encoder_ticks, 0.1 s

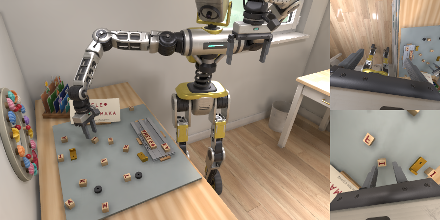R joints 55 101 -92 82 -68 55 -90, 245 -607 73, 6 11 -99, 88 -47 0, 41. L joints 137 0 -113 59 -40 98 -127, 442 -14 475, 0 0 -100, 0 -100 0, 110. Torso joints 485. Base. Camera 1157 -405 766, -83 13 -54, 15 99 0
2674,3197,1005,2983,1275,2675,1025,41,3601,2049,759,2722,1596,3161,601,110,485,0,0,2048

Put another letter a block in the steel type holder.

2663,3185,983,2860,1373,2666,1105,41,3601,2048,759,2722,1596,3161,601,110,485,0,0,2048
